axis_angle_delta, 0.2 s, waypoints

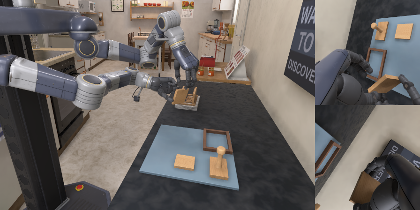R 502 269 176, 86 -46 -21, 45 89 -10, 63, tips 16 7 125, 24 85 125, 6 85 125, -10 43 56, -22 42 51. L 524 255 252, -8 28 -95, -86 46 21, 37, tips 15 -21 125, 24 -73 126, 6 -73 125, -10 -40 66, -22 -39 60. Camera 751 -496 477, -38 84 -39, 91 42 2

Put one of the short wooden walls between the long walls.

right position: 0.0 0.0 0.0; rotation: 0.90 0.37 -0.25 0.1; gripper: 4.8; thumb: 0.0 1.8 -0.1; index: -0.1 -0.9 0.0; middle: 0.0 -0.9 -0.1; ring: 0.0 0.0 0.0; little: 0.0 0.0 0.0
left position: 0.0 0.3 -2.1; rotation: 0.70 0.72 0.00 1.4; gripper: 2.5; thumb: 0.0 -0.6 0.0; index: 0.0 0.7 0.0; middle: 0.0 0.5 0.0; ring: 0.0 0.0 0.0; little: 0.0 0.0 0.0
